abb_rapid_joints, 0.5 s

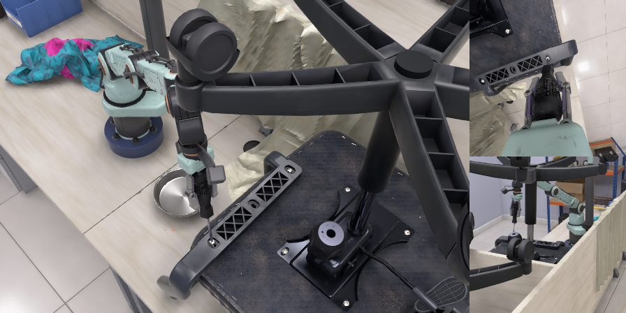R joints -30 50 -4 17 17 102 148, 460 237 1135, 17 9 -98, 68 -73 5, 31. Camera 910 288 1828, -61 1 -79, 1 100 0
MoveAbsJ [-29.9,50.4,-4.5,17.3,17.0,101.7,148.1], vmax, fine, tool0;
g_MoveTo 30.9;

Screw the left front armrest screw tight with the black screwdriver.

MoveAbsJ [-28.6,46.3,-1.7,24.3,10.7,97.7,129.8], vmax, fine, tool0;
g_MoveTo 21.6;
